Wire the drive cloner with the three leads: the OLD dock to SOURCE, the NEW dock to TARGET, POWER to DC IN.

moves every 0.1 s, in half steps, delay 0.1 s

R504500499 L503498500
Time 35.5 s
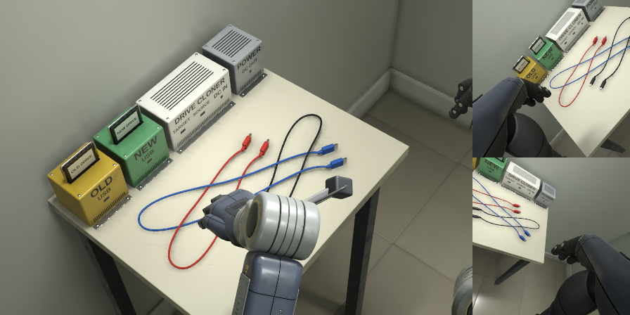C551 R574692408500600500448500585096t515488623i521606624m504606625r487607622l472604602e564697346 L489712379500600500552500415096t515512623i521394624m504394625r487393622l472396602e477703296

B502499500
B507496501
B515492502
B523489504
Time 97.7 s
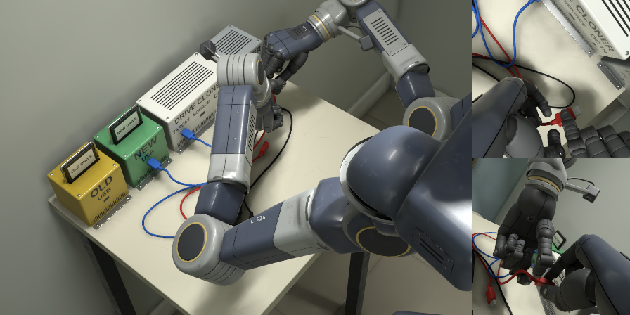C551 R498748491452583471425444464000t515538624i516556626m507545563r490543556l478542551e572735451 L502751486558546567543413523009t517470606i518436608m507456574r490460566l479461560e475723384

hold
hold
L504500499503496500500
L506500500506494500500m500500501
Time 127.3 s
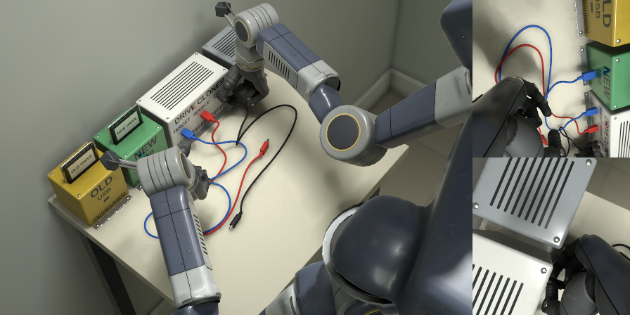C551 R473769502437572472553566553000t515536606i519555608m506545563r490543556l478541551e532720434 L459747449519530593516405527010t518471606i518435608m506457574r490459566l478461560e473731339

R490498513
hold
hold
hold
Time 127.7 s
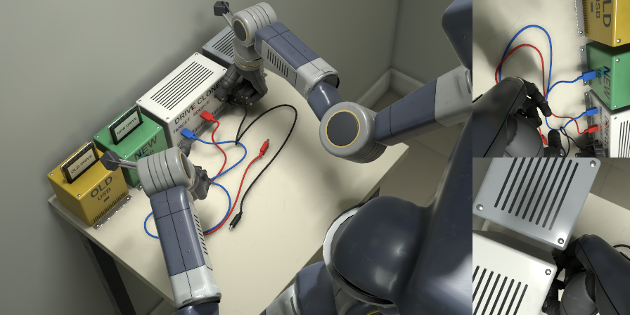C551 R473769502437572472553566553000t515536605i519555608m506545563r490543556l478541551e532720435 L459747448519530593516405527010t518471606i518435608m506457574r490459566l478461560e473731339

R501498504
R507498496t505517490i504484489
R509498495498500501500t501506497i501494497
Rt499499500i500501500
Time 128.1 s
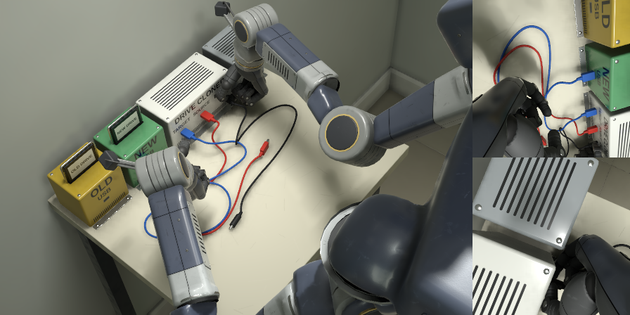C551 R473769502436572473553566553000t516536606i519555608m506545563r490543556l478541551e532721433 L459748449519530593516405528010t518471606i518435608m506457574r490459566l478461560e473731339

Rt499498500i500502500
Rt499497500i499503500
Rt499496501i499504500
Rt501493501i499509499m500499505r500498504l500499503
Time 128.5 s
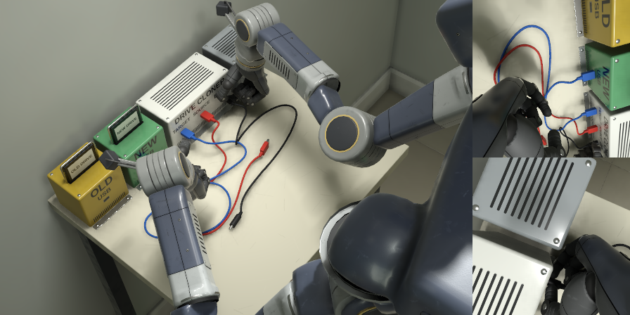C551 R474769501436572472552567553004t515533606i518558608m506545563r490543556l478541551e533721433 L459748449519530593516405528010t518471606i518435608m506457574r490459566l478461560e473731339

Rt502496500i499506499m500500506
Rt503499500m500500506r500498507l501498506
Rm500500505l501499503
R503498500t501501500m500499505
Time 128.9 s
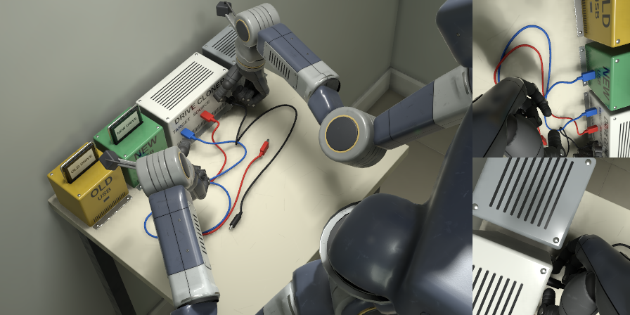C551 R474769501436572472552567553011t517528607i518565608m506545569r490541561l478540555e533721433 L459748449519530593516405528010t518471606i518435608m506457574r490459566l478461560e473731339

R506494500r500500502l500500502
R511490501r500500502l500500503
R521480503m500500501l500500502
R532470504r500500502l500500502
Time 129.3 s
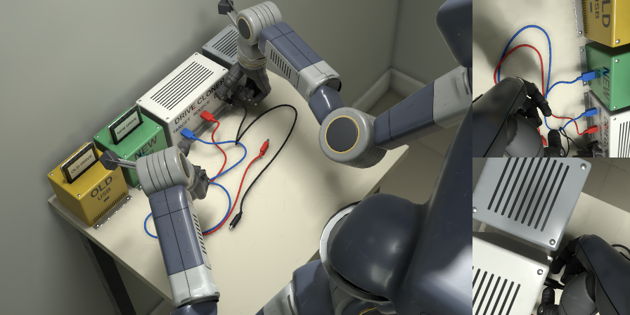C551 R475768501436572472552567553010t517529607i517565608m506544574r490540564l478539558e533721433 L459748449519530593516405528010t518471606i518435608m506457574r490459566l478461560e473731339

R541462499e497498487
R545462494l501500501e497498484
R536470493
R525480495
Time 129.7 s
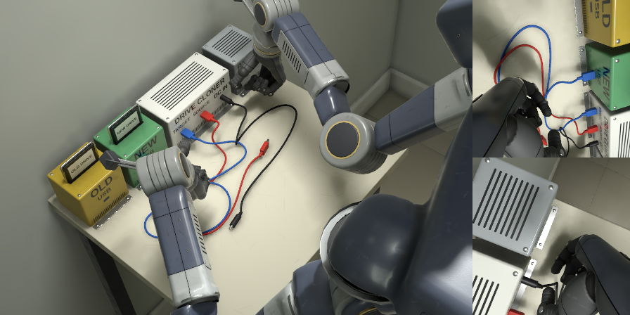C551 R483760501436572472552567553010t517529607i517565608m506544574r490540566l479539560e532721430 L459748449519530593516405528010t518471606i518435608m506457574r490459566l478461560e473732339

R513490497
hold
hold
hold
Rt501497504i499504506
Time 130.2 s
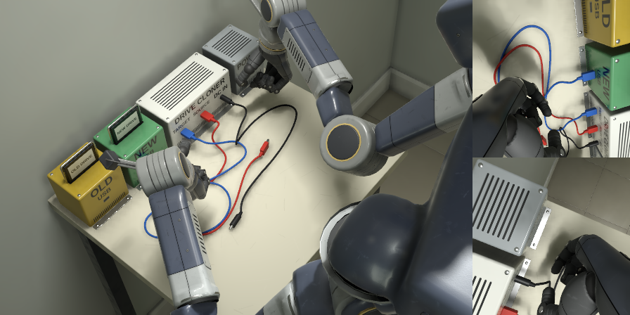C551 R485759501436572472552567553010t517529607i517565608m506544574r490540566l479539560e533721429 L459748449519530593516405528010t518471606i518435608m506457574r490459566l478461560e473732339

Rt501487513i498516515
Rt502471517i497531516
Rt498465512i499534509
Rt498473504
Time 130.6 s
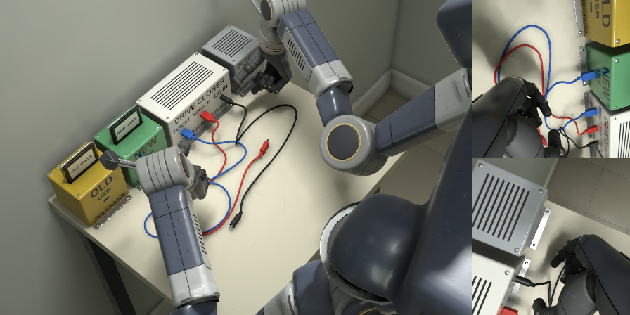C551 R485758501436572472552567553043t519509623i514590625m506544574r490540566l479539560e533721429 L459748449519530593516405528010t518471606i518435608m506457574r490459566l478461560e473732339

Rt497486499i501510499
hold
Rt499498499
Rt499504501i500497501
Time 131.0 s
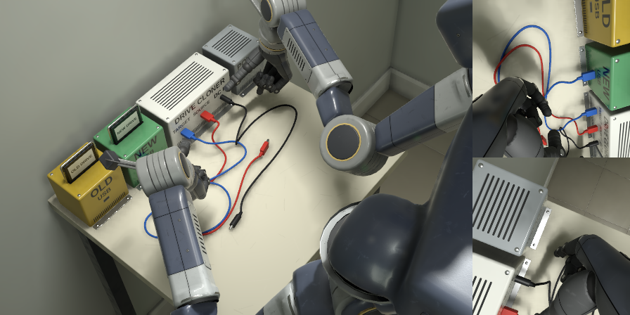C551 R485758501436572472552567553070t516489623i515604624m506544574r490540566l479539560e533721429 L459748449519530593516405528010t518471606i518435608m506457574r490459566l478461560e473732339

R502498499503500495500t500512501i500489501
R502496496505498488500t500516501i500488501
R502494490510494478500i500489500
R506494485517488470500t500511500i500490500
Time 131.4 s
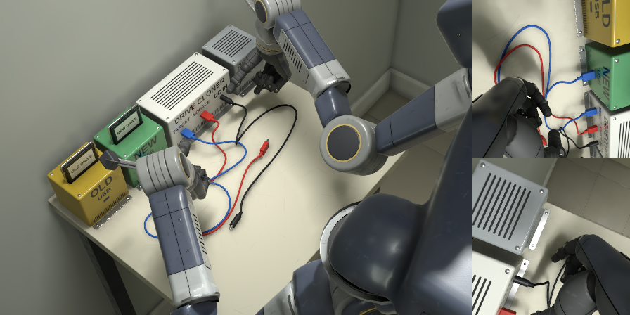C551 R486758500444579474557559557049t516504625i515591626m506544574r490540566l479539560e532721429 L459748449519530593516405528010t518471606i518435608m506457574r490459566l478461560e473732339

R506494479520480465500t500513500i500489500
R507494474522472464500t500513500i500489500
R507494471523462468500t500511500i500489500
R510496471521456472500t500509500i500488500
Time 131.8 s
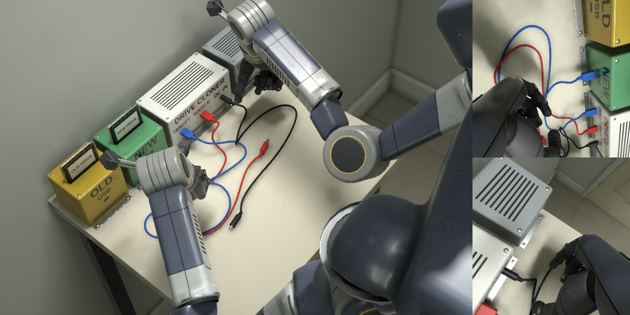C551 R488758495471594480555534576028t515518625i515578626m506544574r490540566l479539560e535724425 L459748449519530593516405528010t518471606i518435608m506457574r490459566l478461560e473732339

R511498470520452478500t500508500i500487500
R511500470520448483500t500509500i500494500
R511500473518446487500t500503500i500495500e536538472
R512500474515444490500t500504500
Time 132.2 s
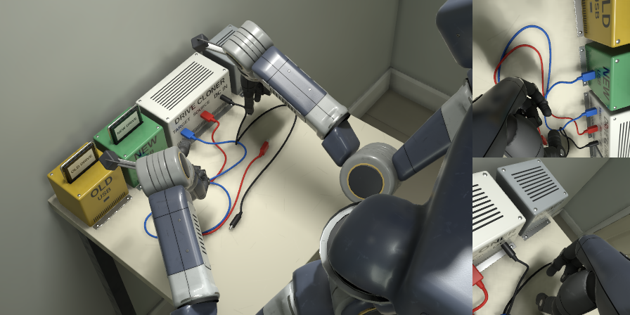C551 R490758489492599487525514596014t516527625i515567626m506544574r490540566l479539560e542732419 L459748449519530593516405528010t518471606i518435608m506457574r490459566l478461560e473732339

R511502475513442494500t500508498i501489497m500500499r500500499l500500499
R511502475510440497500t500502500i500499500m499500500r499500500l500499500
R512502480509442498500
R509504482508444501500i499505501m500500501
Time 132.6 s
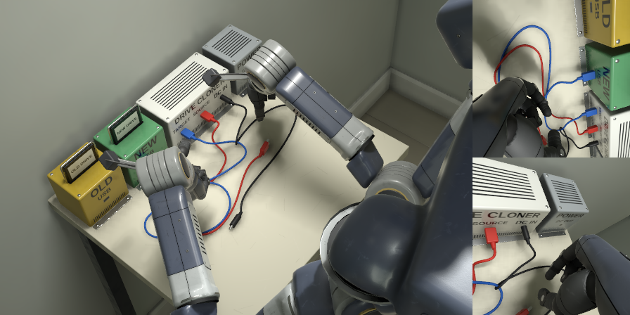C551 R492758484499600493487506599007t515531624i516562625m506544574r490540566l479539559e550739417 L459748449519530593516405528010t518471606i518435608m506457574r490459566l478461560e473732339

R508506485506444500500
R508506485506444500500
R508506488504444502500l500501500
R508506488503444500500
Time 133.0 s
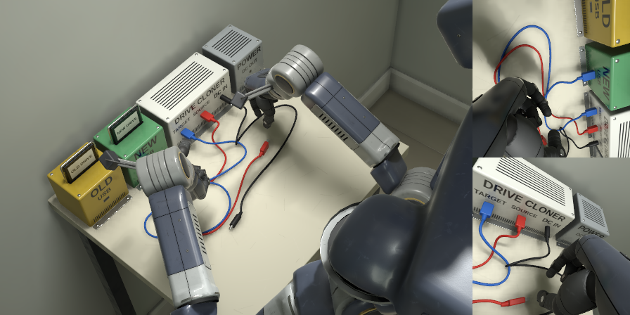C551 R494760481501600499443501582010t515529625i515565625m506544575r490540566l479539560e562747418 L459748449519530593516405528010t518471606i518435608m506457574r490459566l478461560e473732339

R508508491501444502500r501500500
R508510491501446502500
R506512492501454502500e512506508
R505514493501464502500
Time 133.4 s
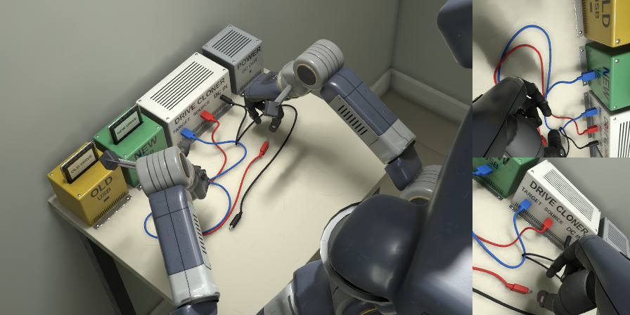C551 R495762479500600500416500554010t515529625i515565625m506544575r490540566l479539560e567749421 L459748449519530593516405528010t518471606i518435608m506457574r490459566l478461560e473732339

R503512495500478500500
R505510496500490500500
R503504497500496500500
hold
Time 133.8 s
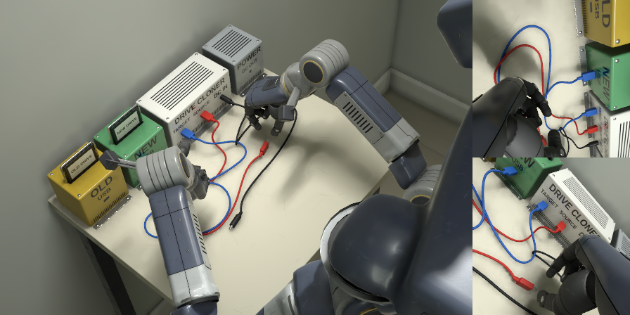C551 R495764478500600501410500544010t515529625i515565625m506544575r491540566l479539560e568750422 L459748449519530593516405528010t518471606i518435608m506457574r490459566l478461560e473732339

hold
hold
R500508494498500501500
R498516488
R497524484
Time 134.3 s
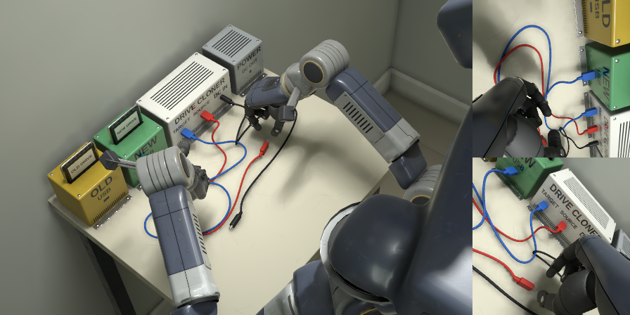C551 R495765478500600500410500544010t515529625i515565625m506544575r491540566l479539560e568750422 L459748449519530593516405528010t518471606i518435608m506457574r490459566l478461560e473732339

R497528484
R500528487
R501522492
R500516497
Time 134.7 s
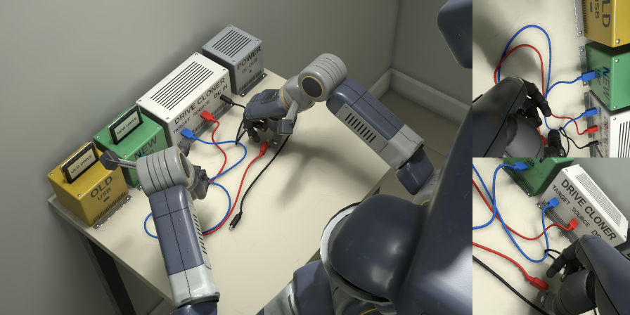C551 R494771475500600500410500544010t515529625i515565625m506544575r491540566l479539560e573752421 L459748449519530593516405528010t518471606i518435608m506457574r490459566l478461560e473732339

R502510499
hold
hold
Rt499505500i500496500
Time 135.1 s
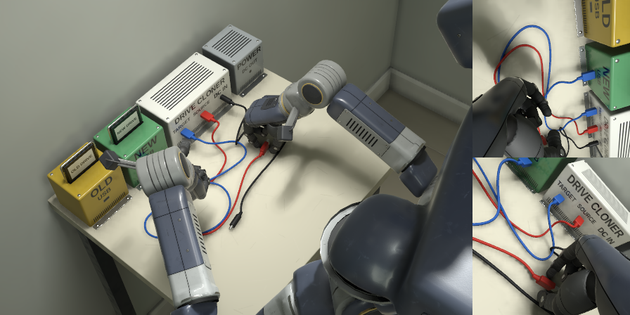C551 R494773474500600500410500544010t515529625i515565625m506544575r491540566l479539560e574752421 L459748449519530593516405528010t518471606i518435608m506457574r490459566l478461560e473732339

Rt499506500i500495500
Rt500506500
Rt500506500i500495500
Rt500505500i500495500
